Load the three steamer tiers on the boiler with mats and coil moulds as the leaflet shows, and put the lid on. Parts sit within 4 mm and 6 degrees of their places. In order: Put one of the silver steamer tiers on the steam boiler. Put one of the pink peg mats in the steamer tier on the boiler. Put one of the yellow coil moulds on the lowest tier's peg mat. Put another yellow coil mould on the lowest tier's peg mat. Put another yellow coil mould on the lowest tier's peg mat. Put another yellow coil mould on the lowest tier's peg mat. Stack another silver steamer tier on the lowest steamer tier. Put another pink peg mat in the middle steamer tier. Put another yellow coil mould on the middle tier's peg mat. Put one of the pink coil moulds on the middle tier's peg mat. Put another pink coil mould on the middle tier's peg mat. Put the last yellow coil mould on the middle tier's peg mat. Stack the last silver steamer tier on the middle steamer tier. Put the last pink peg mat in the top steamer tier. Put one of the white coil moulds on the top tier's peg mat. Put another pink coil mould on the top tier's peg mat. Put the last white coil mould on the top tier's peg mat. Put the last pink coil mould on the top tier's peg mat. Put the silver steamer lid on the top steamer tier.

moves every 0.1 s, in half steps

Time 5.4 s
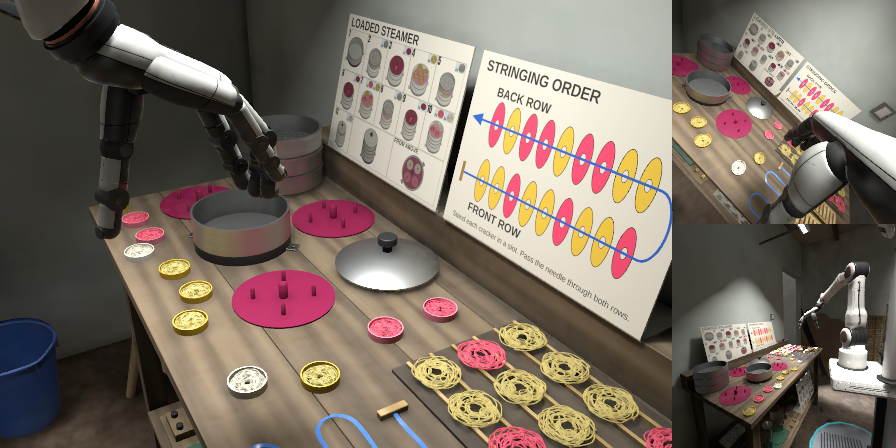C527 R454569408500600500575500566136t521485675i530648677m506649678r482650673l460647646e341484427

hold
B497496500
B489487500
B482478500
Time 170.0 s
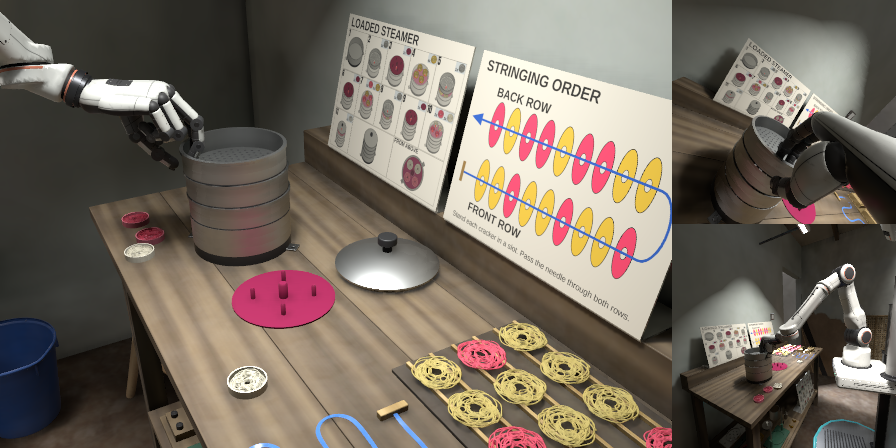C527 R422603534543590504590457506024t522544677i534589678m509589678r486558592l470556582e347491449

R501450496499496504500r500499501l500500502
R506438491495488513500t500499500r500499501
R518436483492482519500
R528442475491476523500l501499501
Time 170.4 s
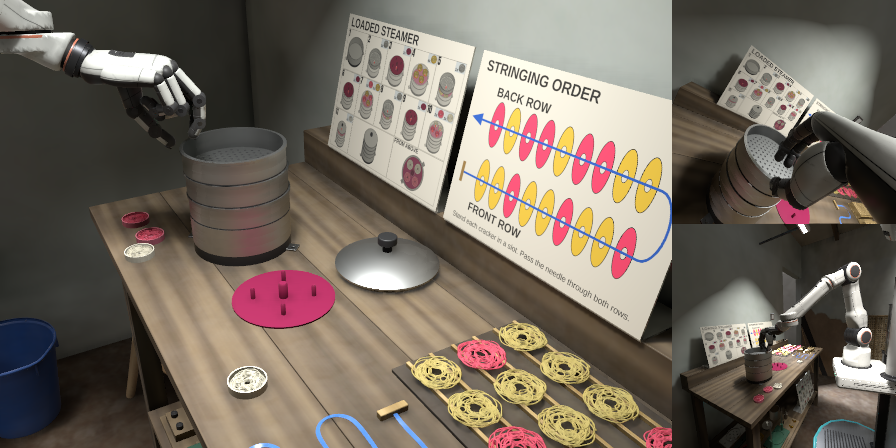C527 R424591532535594504592465514027t521542677i533591678m509591678r486557594l469556584e346487437

R536454464491472525500
R544464456489472522500
R548476455490474520500
R545486458491476516500
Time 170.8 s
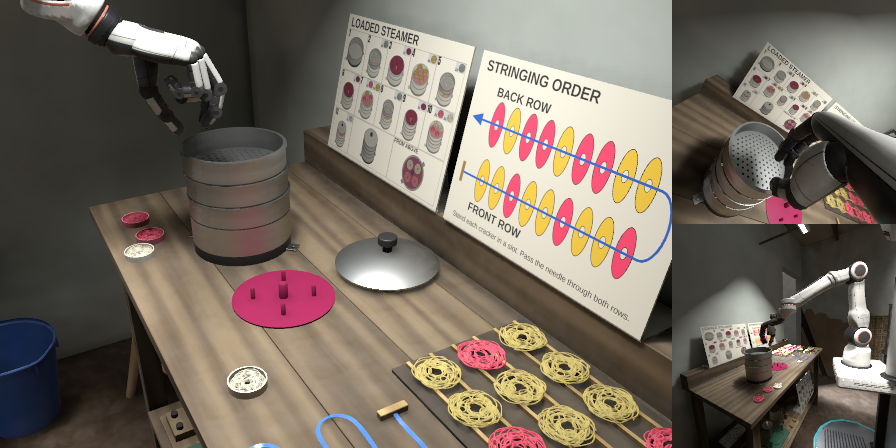C527 R432584524517598501592483536027t521542676i533591678m509591678r486557594l470555584e344485425

R543492460491476514500
R536498463492480511500
R531502468494482509500
R526506473494484507500
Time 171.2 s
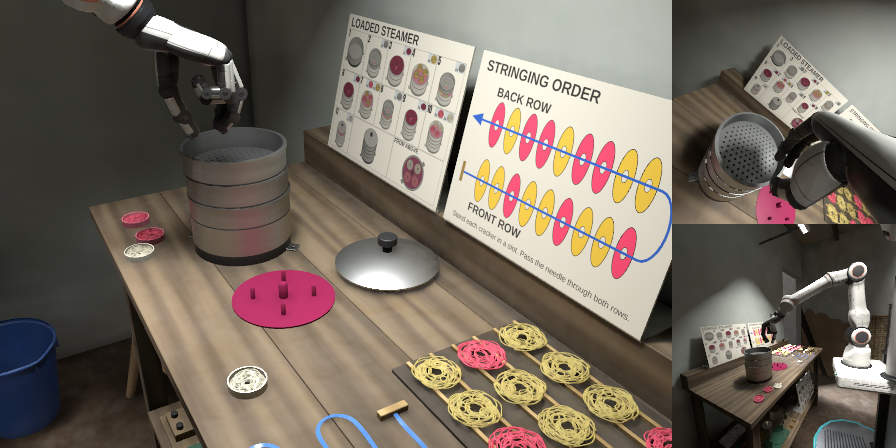C527 R439584517509600497587493549027t521542676i533591678m509591678r486557594l470555584e346485424

R530504472494484507500
R534510466492480509500
R539518459490476508500
R544524456492474509500
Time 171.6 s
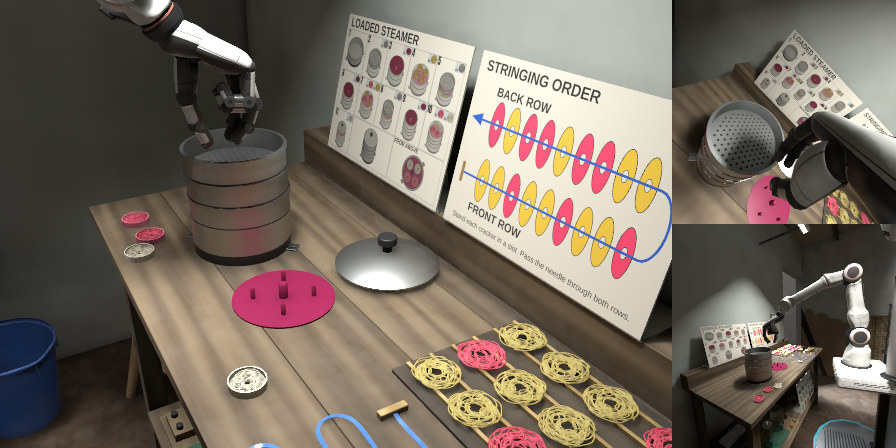C527 R447587509503600492577503563027t521542676i533591678m509591678r486557594l470555584e350485426

R546530456493470507500
R546536454493468507500
R545544452493466505500
R544552454495466503500
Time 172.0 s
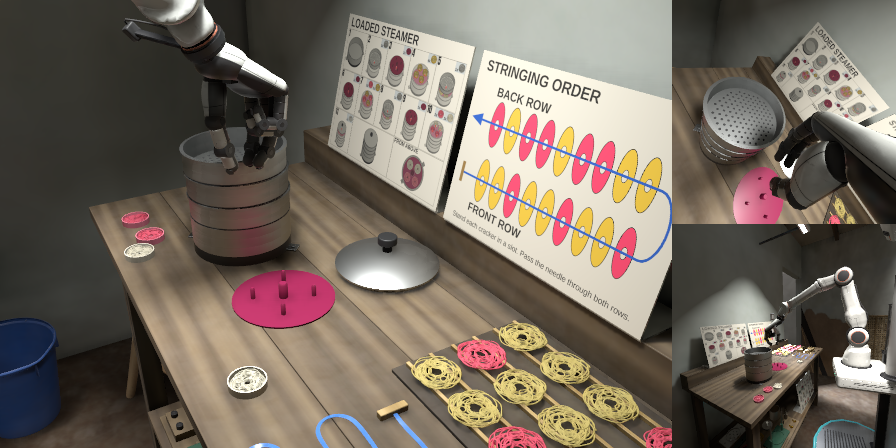C527 R457595499500599486560511580027t521542676i533591678m509591678r486557594l470555584e360488429

R542560456497464504500
R537566459499462504500
R532570464502464502500
R527572467506464501500
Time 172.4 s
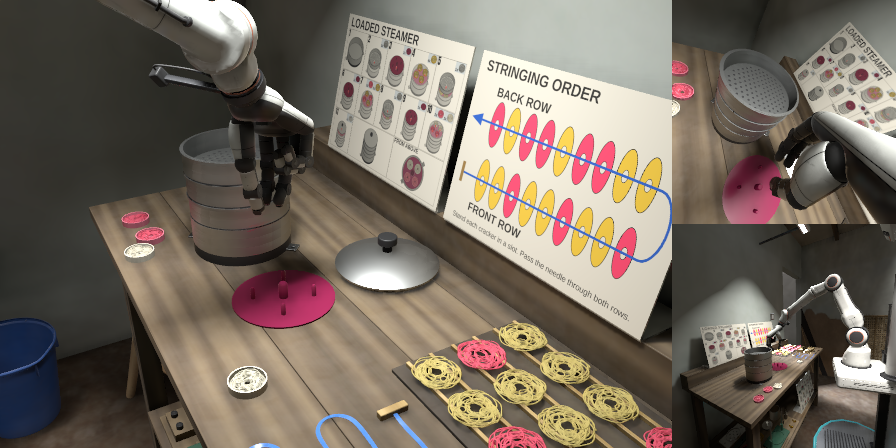C527 R466609491501599485535514593027t521542676i533591678m509591678r486557594l470555584e374493432

R522574472508464502500
R519576475510464500500
R512576482512466502500
R507572485513470505500
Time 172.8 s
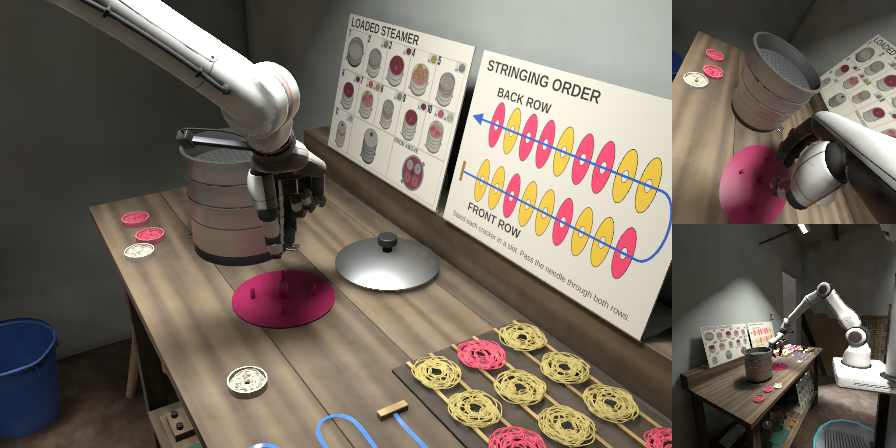C527 R470626486502600492508507599027t521542676i533591678m509591678r486557594l470555584e390502432

R504558491513476505500
R501542494512482502500
R498520498
hold
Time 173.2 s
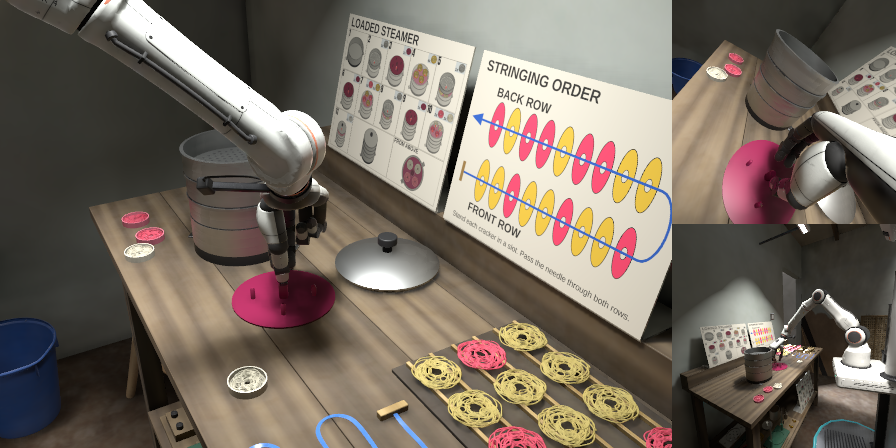C527 R471636486501600500494500600027t521542676i533591678m509591678r486557594l470555584e399509432

R498498500500500500500
hold
hold
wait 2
R496498501
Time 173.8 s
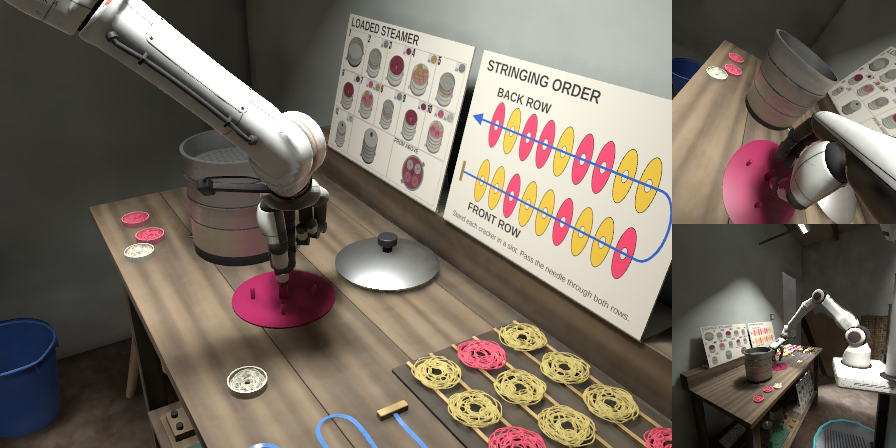C527 R471636486500600500494500600027t521542676i533591678m509591678r486557594l470555584e399509432

hold
hold
hold
R498510498
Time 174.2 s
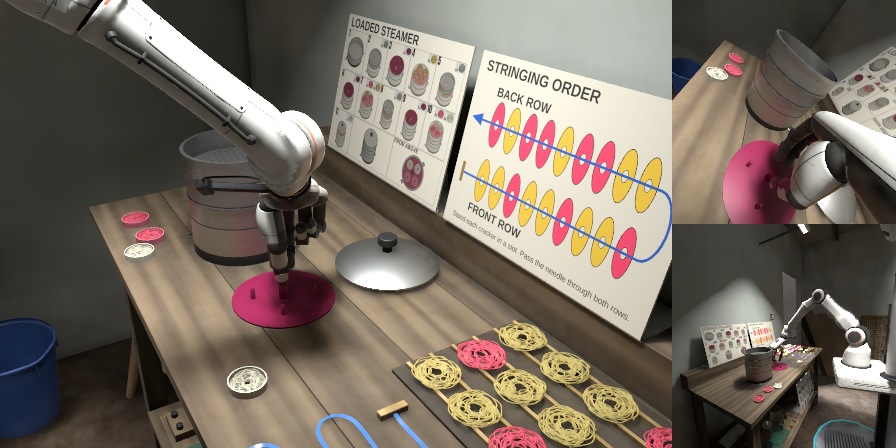C527 R471636486500600500494500600027t521542676i533591678m509591678r486557594l470555584e398509432

R499524496
R499532496
R498530498
R498524500498500500500
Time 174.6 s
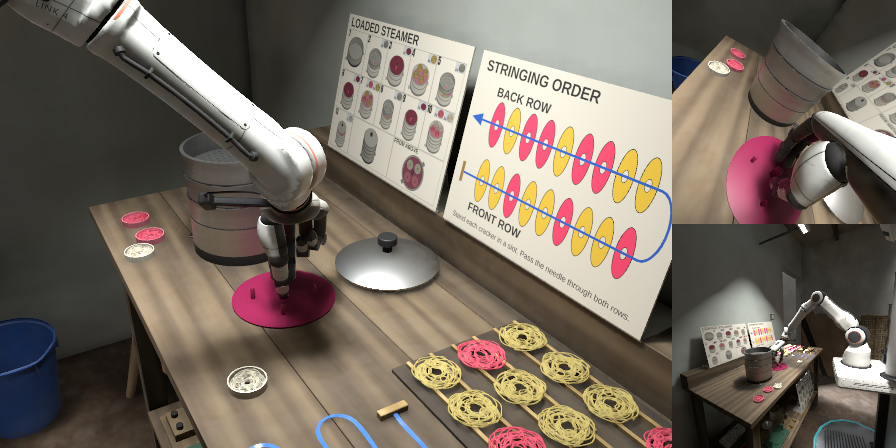C527 R471642485500600500494500600027t521542676i533591678m509591678r486557594l470555584e401511433

R498514500
R498506500
hold
hold
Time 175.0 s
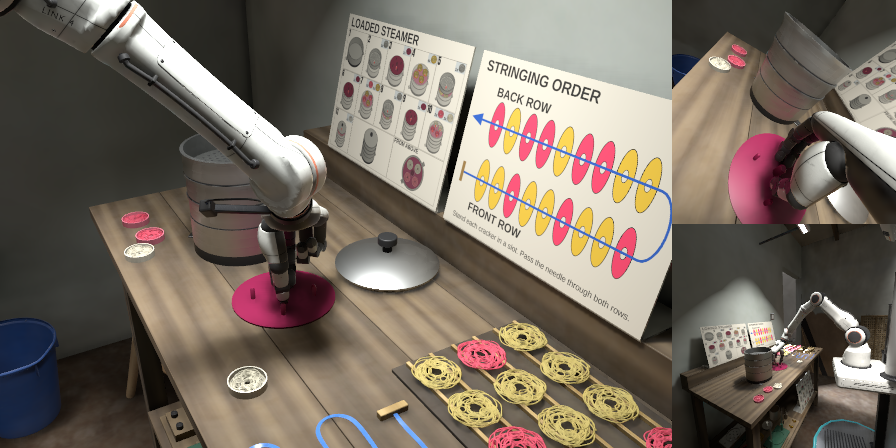C527 R471645485500600499494501600027t521542676i533591678m509591678r486557594l470555584e402512433

Rt500502500i500496500m500497500
Rt500505500i500494500m500495500
Ri500494500m500495500
Rt500504500i500493500m500495500
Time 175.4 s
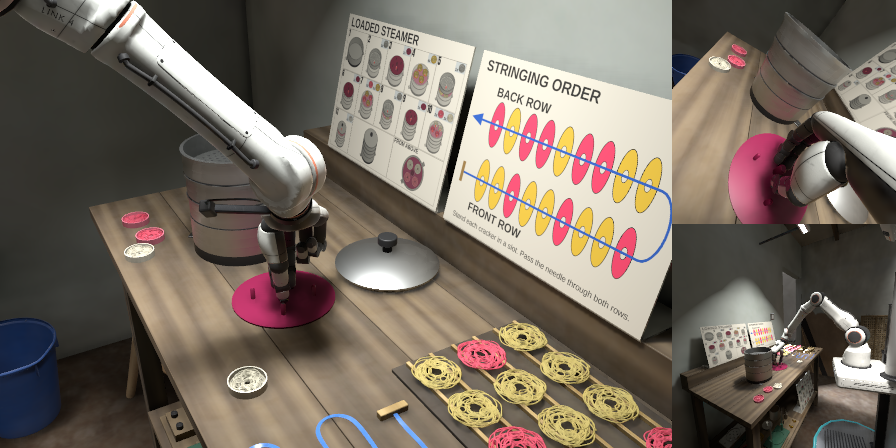C527 R471645485500600499494501600017t522547677i533584679m509586678r486557594l470555584e402512433

Rt500504500i500493500m500495500
Rt500504500i500493499m500495500
Rt500504500i500493499m500494500
Rt500499500i500498500m500494500
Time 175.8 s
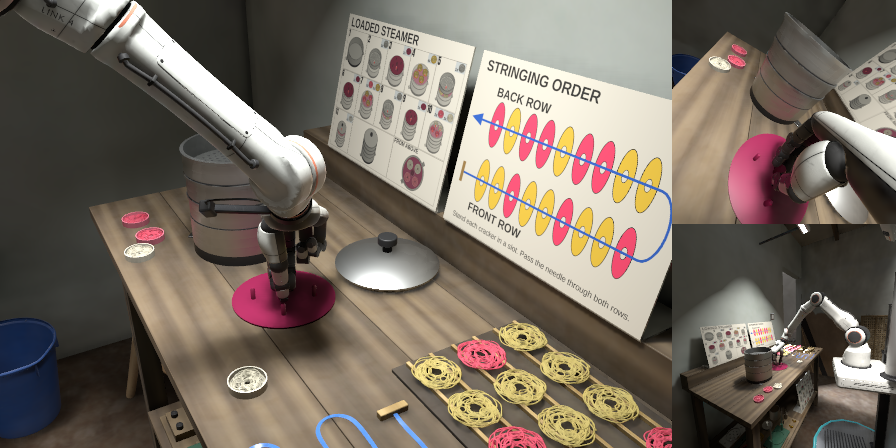C527 R471645485500600499494501600007t521550677i534577679m509579679r486557594l470555584e402512433

Rt500501499i500499499m500499499
Rt500508498i499497499m500498498r500500499l500501499
Rt501514496i499495498m499497497r500500496l501500496
Rt501512497l501501496
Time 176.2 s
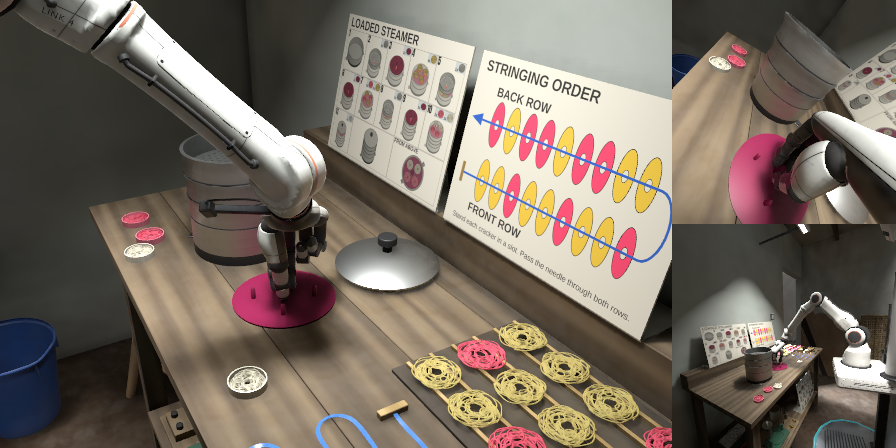C527 R471645485500600499494501600005t521551676i534577678m509579678r486557591l470556582e402512433

Ri499494498m500495498r500500496l501501496
Rr500500496l501501496
Rr500500496
Rr500501496l500501497
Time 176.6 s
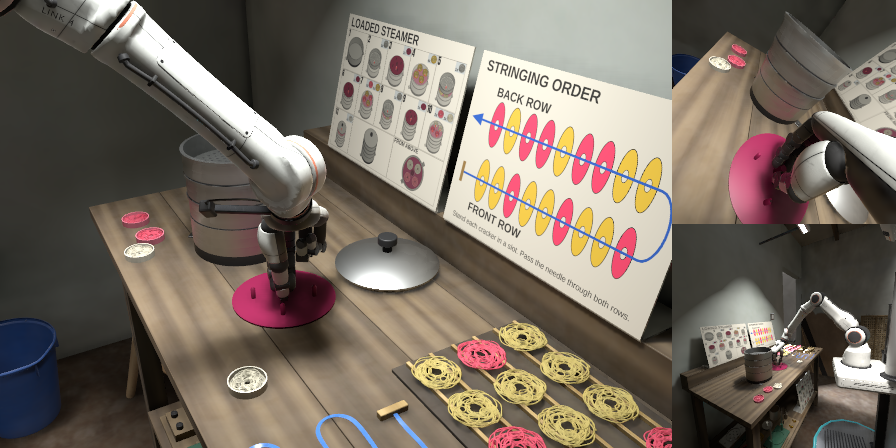C527 R471645485500600499494501600005t521552676i534576678m509579678r486557586l470557577e402512433

Rr500501496l500501497
R498494500
R498476500500508500500r499501496l500501497
R498456500502518500500
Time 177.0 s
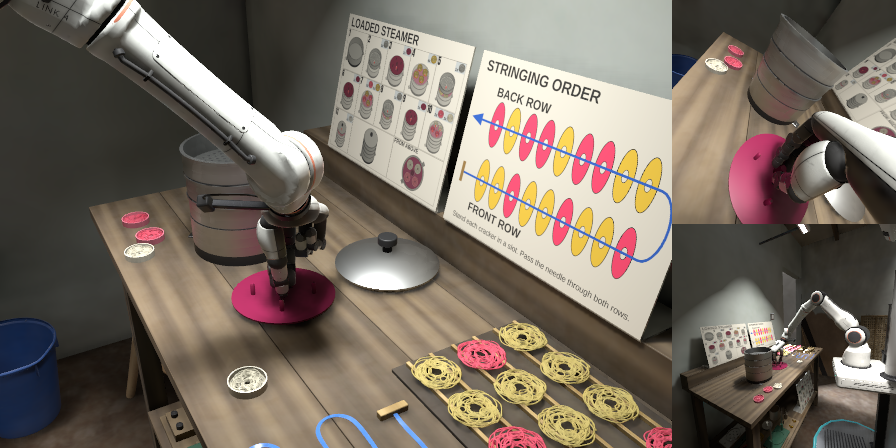C527 R471642485500600499499501600005t521552676i534576678m509579678r486558582l470558574e401511433

R498440500502526500500m499494497r499502498
R498430500500532500500t501512497i498494498m499493497r500502499l500501499
R498424500498534500500t502513496r500502499
R498424500500536500500t502514496i498493497m500493497r500502499
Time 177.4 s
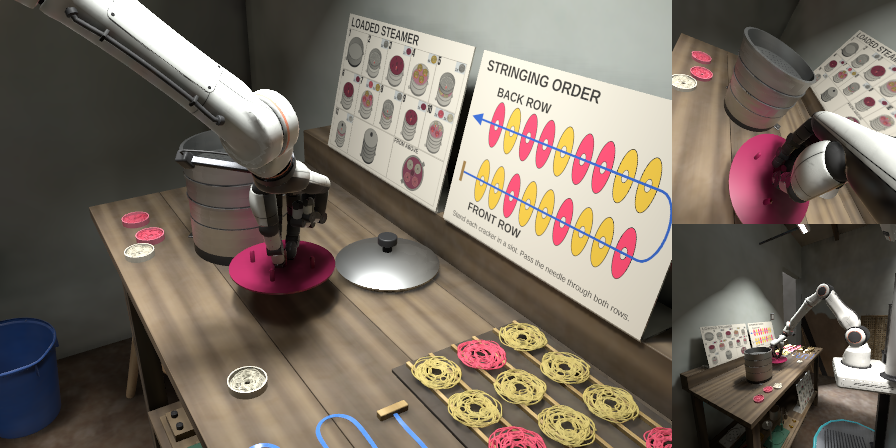C527 R471627485500600500523500597004t522552676i534577678m509579678r486560580l469560572e390502430

R498424500500536500500
R498424500500534500500
R498422500500534500500
R498424502498536500500
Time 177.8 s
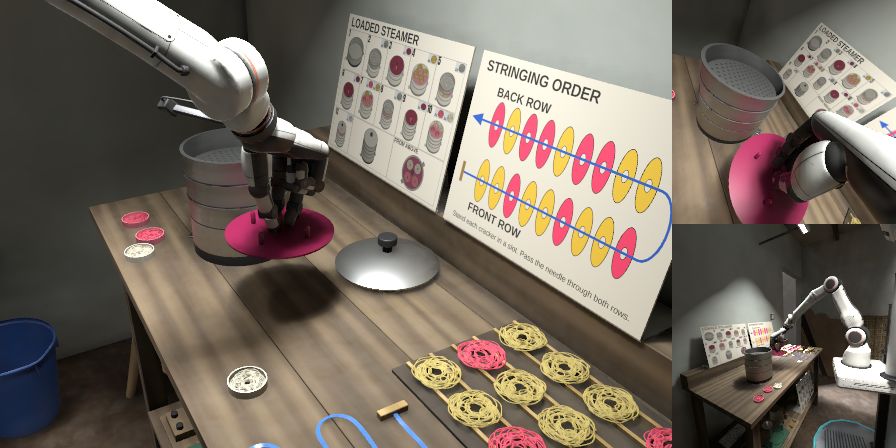C527 R471611485500600500549500587004t522552676i534576678m509579678r486561580l469560572e377493428

R497424505498536500500
R492426509498534500500
R491430514500534500500
R487434522500534500500
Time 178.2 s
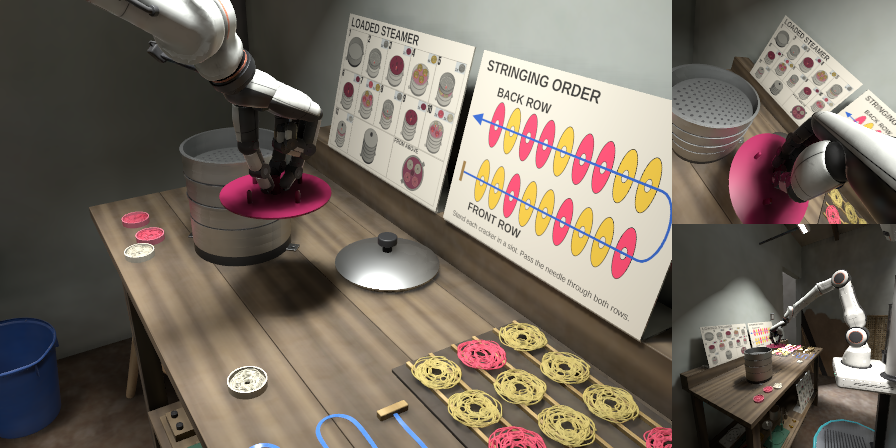C527 R469595488500600501570500571004t522552676i534576678m509579678r486561580l469560572e364488426

R484444529498532500500
R482450537498530500500
R479458541498530500500
R479466545498528500500
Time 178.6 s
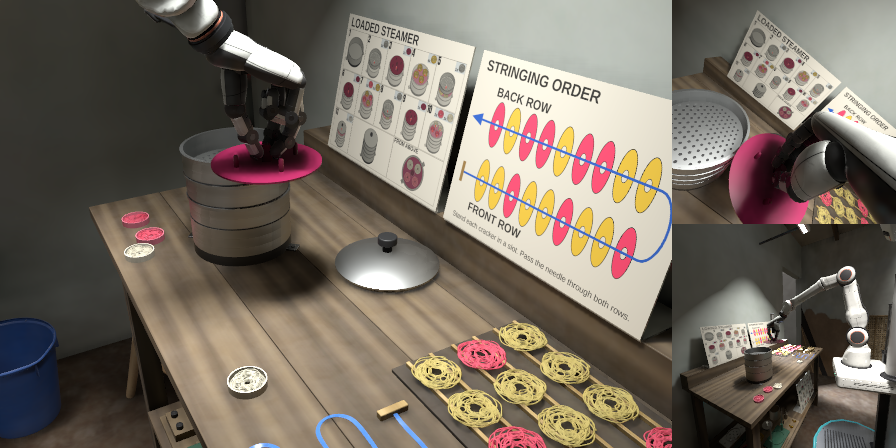C527 R465585496500600500585500553004t522552676i534576678m509579678r486561580l469560572e356486426

R476474548498528500500
R475480554500532500500
R471484559500534500500
R471492563500534500500
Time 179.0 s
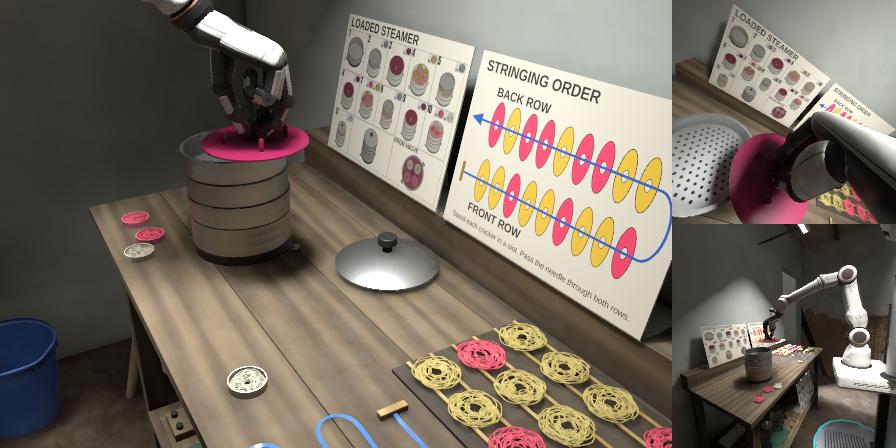C527 R460581509500600501595500531004t522552676i534576678m509579678r486561580l469560572e354486428

R470498567500536500500
R468506567498536500500
R468510567498536500500
R468516565500536502500
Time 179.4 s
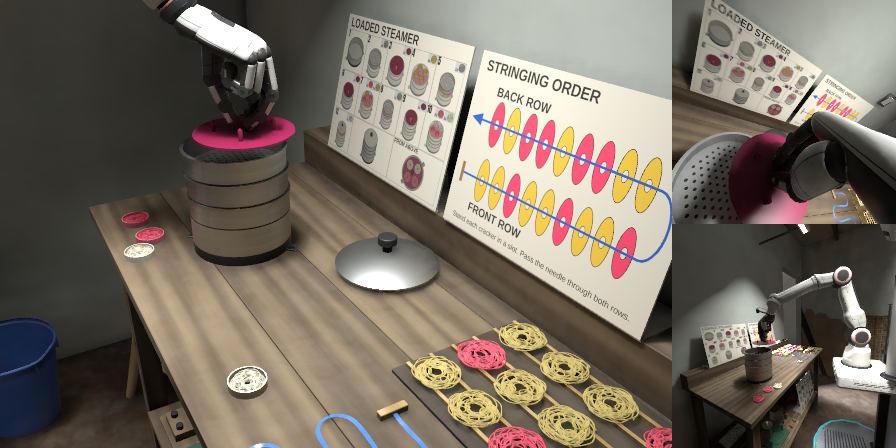C527 R453583523501600500600499503004t522552676i534576678m509579678r486561580l469560572e357489438

R471520563500536502500
R472524558500532500500
R475528550500530500500
R483526533500522500500
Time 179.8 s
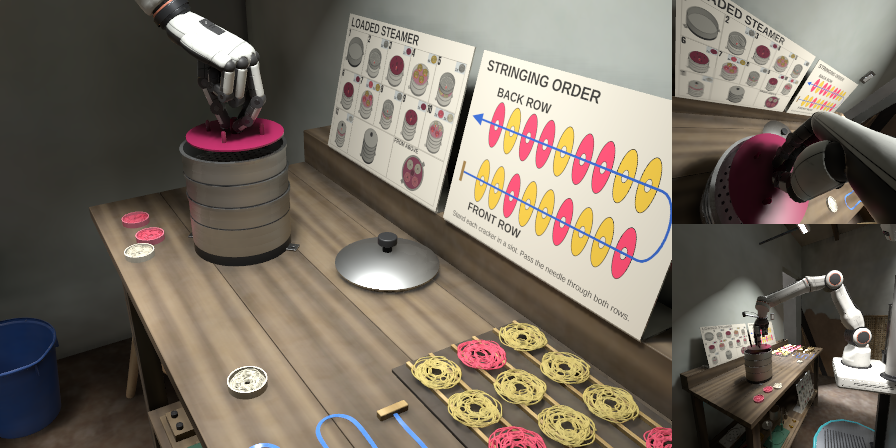C527 R448588535501600500598499481004t522552676i534576678m509579678r486561580l469560572e361494452

R491522516500512502500
R495512503
hold
R500498498502500500500
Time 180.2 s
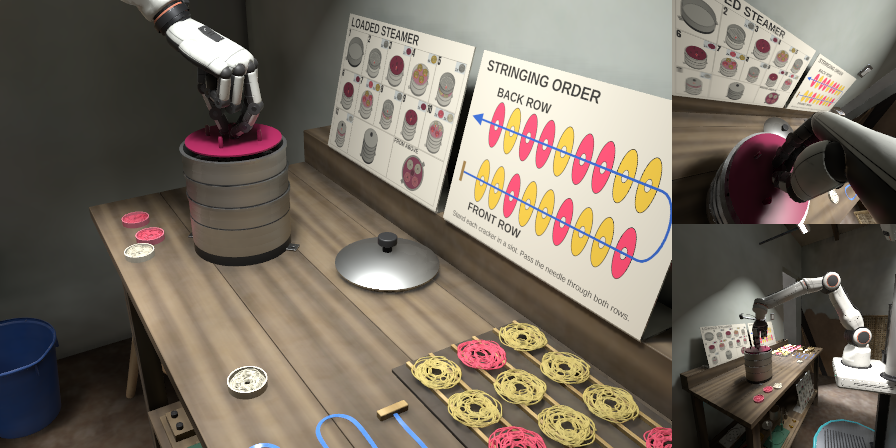C527 R447591537500600500597500475004t522552676i534576678m509579678r486561580l469560572e362497455

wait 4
R499498496
hold
R501498496
hold
hold
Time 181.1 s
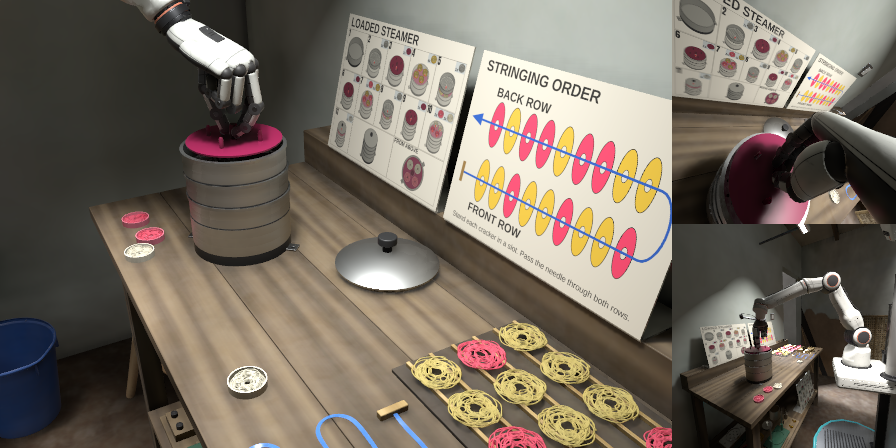C527 R447591537500600500597500475004t522552676i534576678m509579678r486561580l469560572e362496455

R498500498500498500500
R498506498498496500500
R498516498
R498526498500498500500
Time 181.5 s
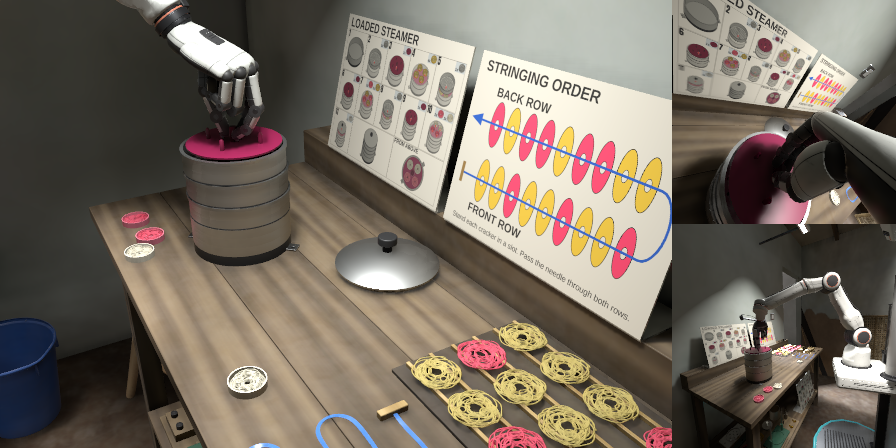C527 R447593537500600499597500477004t522552676i534576678m509579678r486561580l469560572e363497456

R500530498
R501530496
R501524496
R499520496
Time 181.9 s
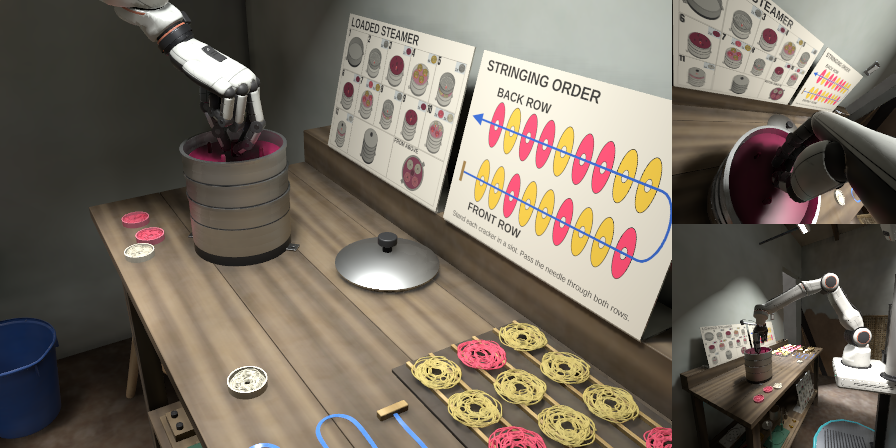C527 R447599537500600499597500477004t522552676i534576678m509579678r486561580l469560572e364498457

R498514498
R498510498
R500504498
hold
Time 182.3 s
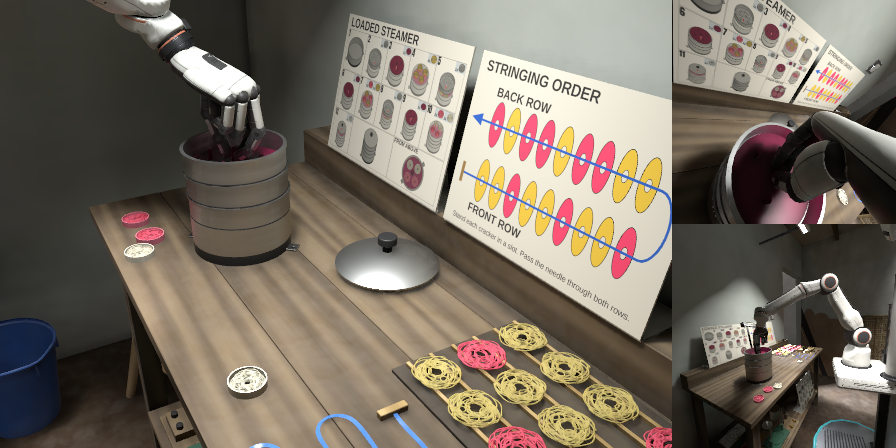C527 R447603537500600499597500477004t522552676i534576678m509579678r486561580l469560572e364498458

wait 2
R498498498
hold
R498500500
R498502498t500510497i499495499m499494498
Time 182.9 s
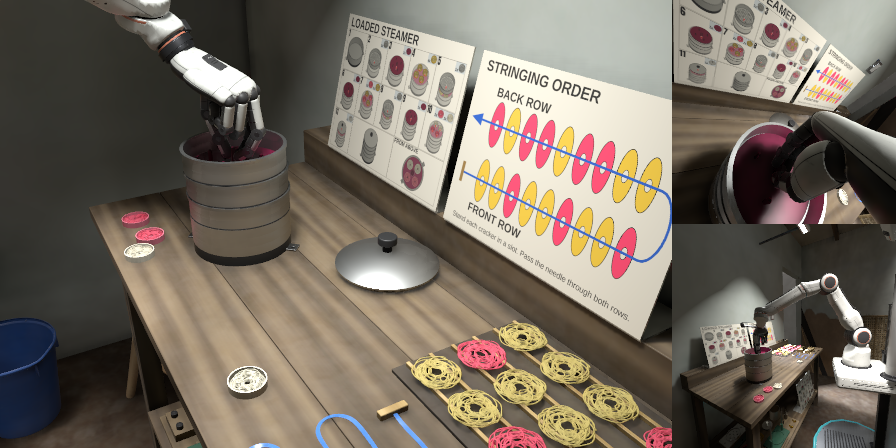C527 R447603537500600499597500477004t522552676i534576678m509579678r486561580l469560572e364499458

Rt500503499i500498499m500498499
Rt500499500i500501500m500501500
Rt500499500
Rt500498500i499502500m500502500
R498500498t500498500i500503500m500503500
Rt500494500i500508500m500507500r500499502l500499502
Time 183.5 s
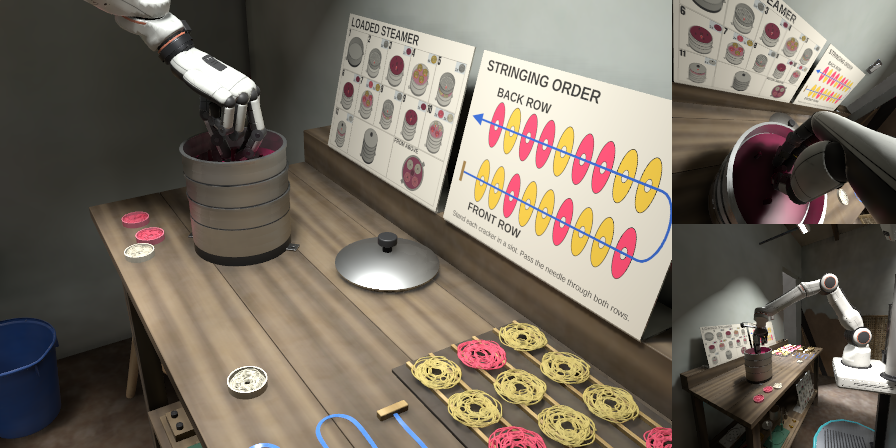C527 R447603537500600499597500477010t522549676i534579678m509582678r486561580l469560572e364499458

Ri500511500m500507500r500498506
Rt500497500i500507500r500498505l501497507
Rr500498509l501499504
R500496498t500498500i500502500m500502500l501498507
